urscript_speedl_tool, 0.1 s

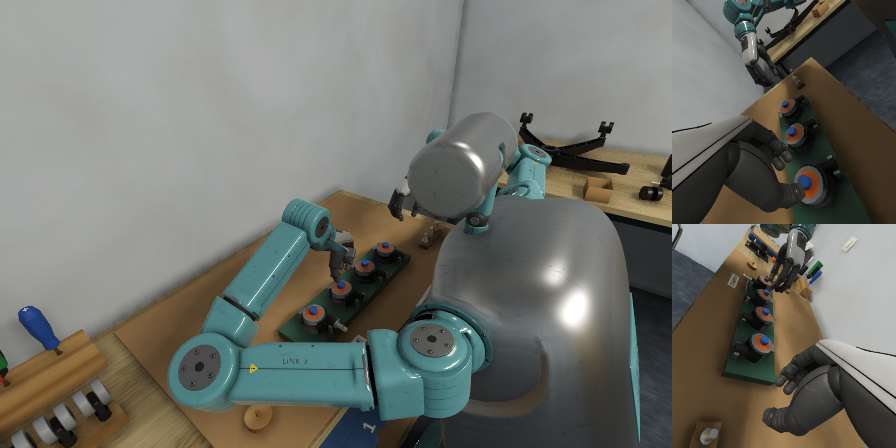R 188 510 859, 0 100 0, -93 0 -36, 30, tips 15 24 125, 21 69 125, 4 69 125. L -10 507 607, 0 100 0, -40 0 -91, 30, tips 15 -24 124, 21 -70 125, 4 -69 125. Base. Camera 630, -2 53 85, 100 4 0

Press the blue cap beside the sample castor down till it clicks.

speedl(in_tool([0.000, 0.000, 0.000, 0.00, 0.00, 0.00]), a=5) # right
rq_move(174) # right
set_thumb([0.000, 0.000, 0.000]) # right
set_index([0.000, 0.000, 0.000]) # right
set_middle([0.000, 0.000, 0.000]) # right
speedl(in_tool([0.000, 0.000, 0.000, 0.00, 0.00, 0.00]), a=5) # left
rq_move(175) # left
set_thumb([0.000, 0.000, 0.000]) # left
set_index([0.000, 0.000, 0.000]) # left
set_middle([0.000, 0.000, 0.000]) # left
set_base([-0.060, 0.000, -0.01])
